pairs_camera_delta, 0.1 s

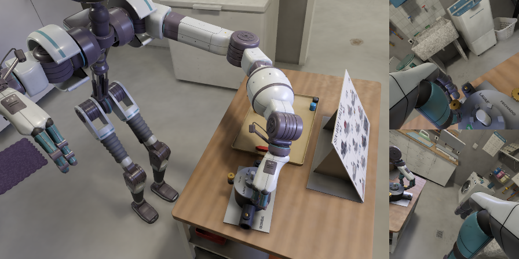R -345 47 733, 12 71 69, 76 38 -52, 119, tips 21 -14 152, 30 130 154, 6 130 155. L 226 220 994, 12 70 70, 42 -68 60, 24, tips 22 -34 153, 34 -79 154, 9 -79 154. Base. Camera 1795, -12 -71 -69

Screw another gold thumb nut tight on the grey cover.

R: position x=+0 y=+0 z=+0 rotation rx=+0.0 ry=+0.0 rz=+0.1 | L: position x=-1 y=+1 z=+1 rotation rx=-2.7 ry=-12.2 rz=-11.6 grip=+6 thumb thumb_x=+0 thumb_y=+3 thumb_z=+0 index index_x=+0 index_y=-3 index_z=+0 middle middle_x=+0 middle_y=-3 middle_z=+0 | base forward=+0 left=+0 turn_left=+0.0
